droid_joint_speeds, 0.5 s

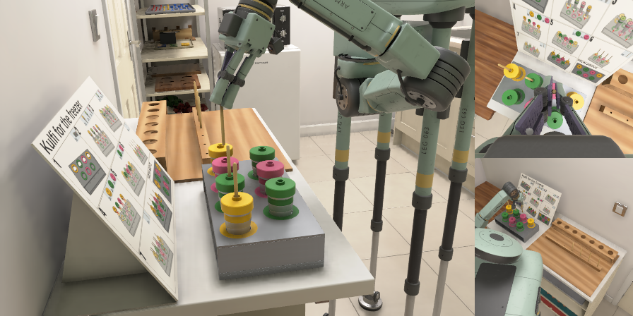R joints -60 105 52 100 86 100 143, 745 48 1104, 49 -7 -87, -14 -99 0, 4. Torso joints 577. Base. Camera 1230 656 1296, -60 -71 -37, -75 66 -4

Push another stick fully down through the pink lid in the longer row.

[-0.05, -0.10, 0.07, 0.15, 0.06, -0.07, -0.05, 1.00, 0.000, 0.000, 0.000, 0.000]
